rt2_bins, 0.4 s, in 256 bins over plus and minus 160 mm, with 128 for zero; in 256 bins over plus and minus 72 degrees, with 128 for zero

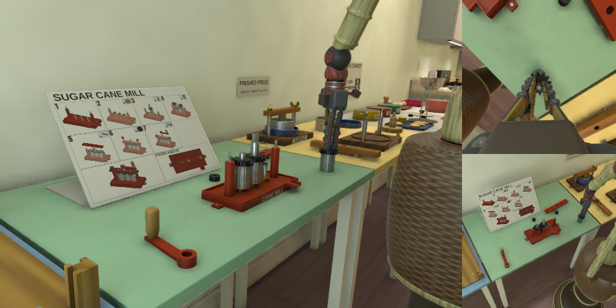R 470 -124 98, 0 0 -100, 86 -52 0, 15. Base. Camera -101 991 355, 65 -72 -25, -73 -68 3

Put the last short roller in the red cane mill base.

0 127 153 170 128 129 131 242 128 128 128
